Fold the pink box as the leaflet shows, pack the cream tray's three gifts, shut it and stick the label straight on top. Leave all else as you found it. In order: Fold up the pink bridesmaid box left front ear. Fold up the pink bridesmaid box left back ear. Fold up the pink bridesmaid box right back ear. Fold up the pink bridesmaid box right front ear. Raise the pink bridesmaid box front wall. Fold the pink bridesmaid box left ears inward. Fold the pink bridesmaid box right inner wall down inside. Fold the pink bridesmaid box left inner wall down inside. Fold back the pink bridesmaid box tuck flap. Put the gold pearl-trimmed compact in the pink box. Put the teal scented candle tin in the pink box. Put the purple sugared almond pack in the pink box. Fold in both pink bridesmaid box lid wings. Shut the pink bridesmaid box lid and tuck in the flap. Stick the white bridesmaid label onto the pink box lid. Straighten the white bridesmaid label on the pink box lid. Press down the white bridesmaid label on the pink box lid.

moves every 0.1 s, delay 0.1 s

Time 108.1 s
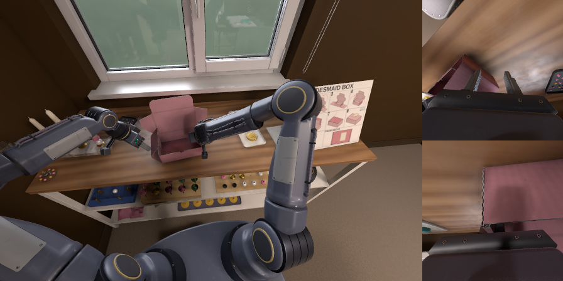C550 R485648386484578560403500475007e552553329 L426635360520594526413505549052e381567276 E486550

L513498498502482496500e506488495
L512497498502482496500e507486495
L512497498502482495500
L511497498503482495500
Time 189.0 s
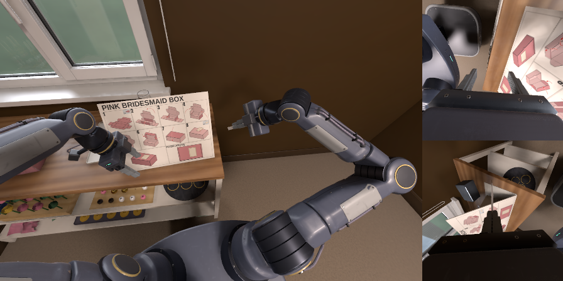C550 R523602357446574541522559423000e618591303 L436616324530595507476500597070e404537247 E486550

R496496468498504497500
R498498483
R499498494
hold
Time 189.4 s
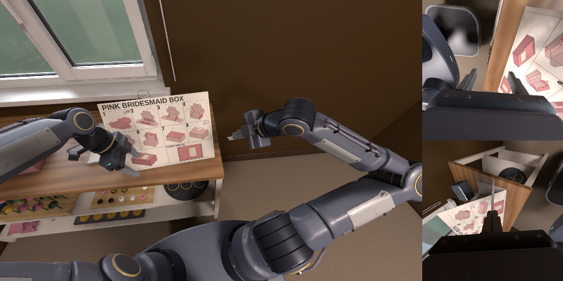C550 R522601346451576543520557420000e619584297 L436616324530595507476500597070e404537247 E486550

hold
hold
hold
B500503500
B501509500
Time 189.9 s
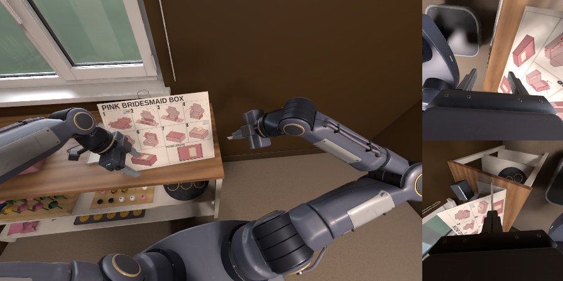C550 R522601346451576542520557420000e619585297 L436616324530595507476500597070e404537247 E486550

B502517500
B503524500
B504530500
B504536500
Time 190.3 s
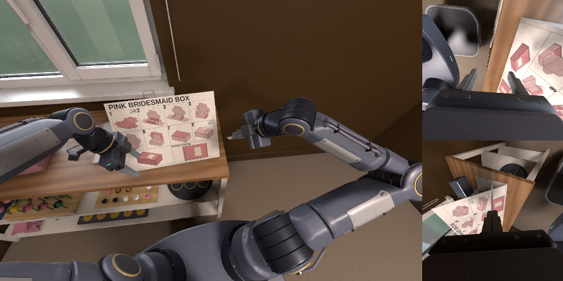C550 R521601346451576542520557420000e620585297 L436616324530595507476500597070e405537247 E486550

B505542500
B505549500
B506554500
B507557500
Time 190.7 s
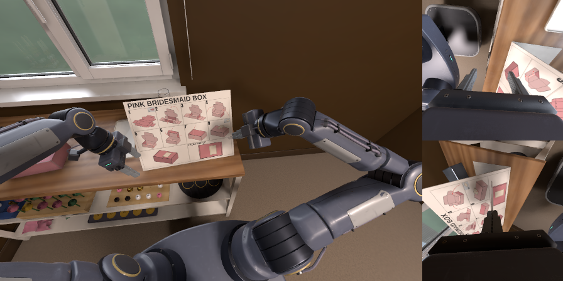C550 R521601346451576542520557420000e622585297 L436616324530595507476500597070e406537247 E486550

B508562500
B508566500
B508570499
R499499498 B508572499
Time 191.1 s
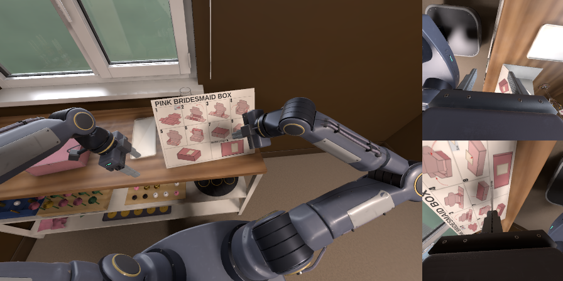C550 R521601346451576542520557420000e622585297 L436616324530595507476500597070e407537247 E486550

B508572500
B508574500
B508575500
B508574500
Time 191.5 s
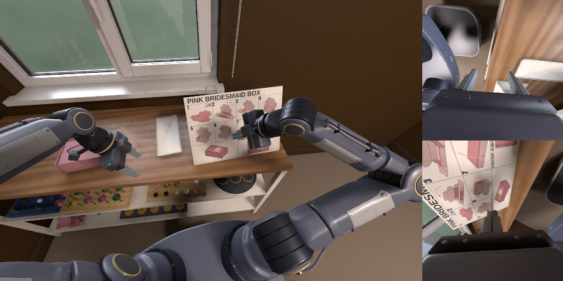C550 R521601346451576542520557420000e619585297 L436616324530595507476500597070e403537247 E486550

B509574500
B509572500
B508571500
B507568500
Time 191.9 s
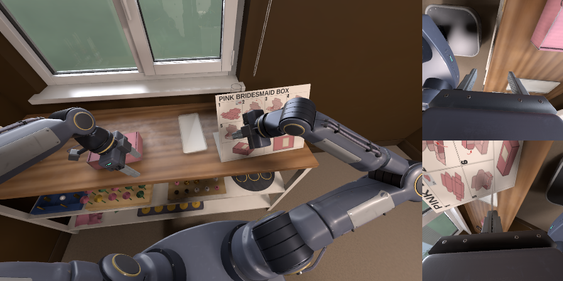C550 R522601346451576542520557420000e623585297 L436616324530595507476500597070e408537247 E486550

B507564500
B508562500
B507556500
B506551499
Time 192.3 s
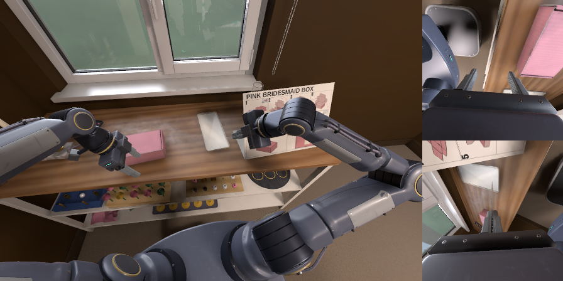C550 R522601346451576542520557420000e622585297 L436616324530595507476500597070e407537247 E486550

B505545499
B505541500
B504534501
B503529500
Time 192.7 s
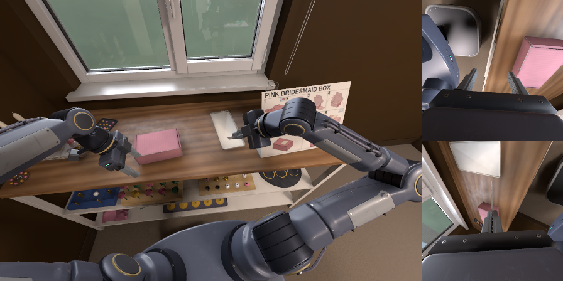C550 R522601346451576542520557420000e621585297 L436616324530595507476500597070e406537247 E486550

B502522500
B501514500
B501507500
hold
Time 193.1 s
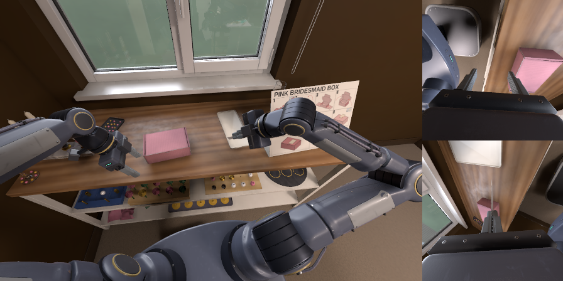C550 R522601346451576542520557420000e620585297 L436616324530595507476500597070e405537247 E486550

hold
hold
hold
R496500500 L498500502
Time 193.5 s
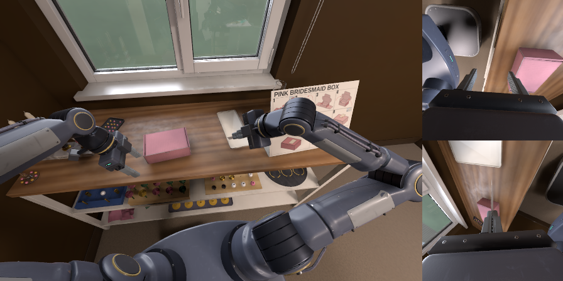C550 R522601346451576542520557420000e619585297 L436616324530595507476500597070e404537247 E486550

R479503505500498502500 L489502515501500498500
R460506511501496505500 L480504530501500497500
R449507515501496506500 L474506538501500496500
R447507515501496507500 L474506540501500496500
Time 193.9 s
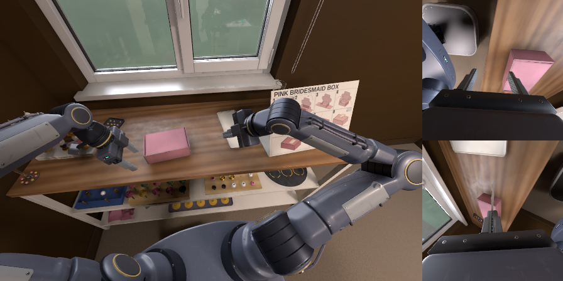C550 R513602349447574541520558421000e615582303 L432617331532594508476500597070e399541252 E486550

R447507515501495507500e471492538 L474506539501500496500
R449507514501495507500e469499539 L476506538501500496500
R448507514501495507500e466501539 L477507538502500496500
R448507514502496507500e465503536 L482509534502499497500
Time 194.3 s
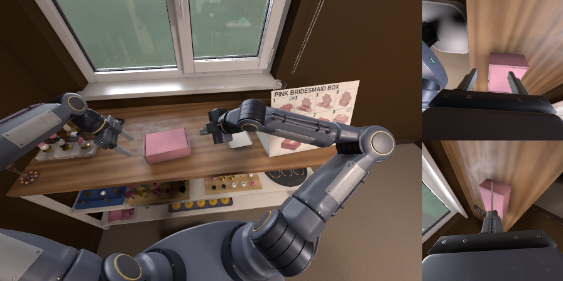C550 R492606355438569538520560423000e604578318 L421620348538592509476501597070e390552266 E486550

R448507514502496507500e463507535 L499516526501499498500
R449508515501496506500e462511534 L515523516
R449507515501495506500e461515533 L515517507
R450508514501495507500e462517529 L507506501501500500500
